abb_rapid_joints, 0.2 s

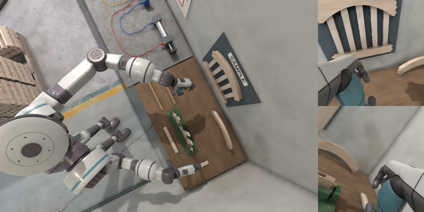R joints 13 3 59 119 25 -50 -20, 422 -729 81, 39 -38 -84, 66 -52 54, 24, tips 24 28 133, 25 89 135, 8 54 93. L joints 93 10 -81 79 58 -51 61, 776 -290 201, -16 -42 -89, -94 35 0, 24, tips 24 -28 133, 25 -89 135, 9 -55 93. Torso joints 501. Base. Camera 514 -264 1407, 4 4 -100, 68 -73 0
T_ROB_R: MoveAbsJ [13.5,2.6,58.7,118.8,25.4,-49.5,-19.6], vmax, fine, tool0;
T_ROB_R: g_MoveTo 23.6;
T_ROB_R: Set_thumb [23.9,27.6,133.2];
T_ROB_R: Set_index [25.1,88.9,135.0];
T_ROB_R: Set_middle [8.5,54.2,92.8];
T_ROB_L: MoveAbsJ [93.5,9.6,-80.9,79.0,58.1,-50.6,60.9], vmax, fine, tool0;
T_ROB_L: g_MoveTo 23.5;
T_ROB_L: Set_thumb [23.6,-27.8,133.0];
T_ROB_L: Set_index [24.9,-88.8,134.9];
T_ROB_L: Set_middle [8.5,-54.6,93.0];
Set_torso [501.5];
Set_base [0.0,0.0,0.0];

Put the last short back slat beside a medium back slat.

T_ROB_R: MoveAbsJ [19.7,0.5,61.4,118.4,16.9,-53.4,-13.6], vmax, fine, tool0;
T_ROB_R: g_MoveTo 23.9;
T_ROB_R: Set_thumb [23.5,27.0,133.0];
T_ROB_R: Set_index [25.0,89.1,134.9];
T_ROB_R: Set_middle [8.5,54.2,92.9];
T_ROB_L: g_MoveTo 23.8;
T_ROB_L: Set_thumb [23.7,-28.0,133.0];
T_ROB_L: Set_index [24.4,-88.5,135.0];
T_ROB_L: Set_middle [8.5,-54.6,93.1];
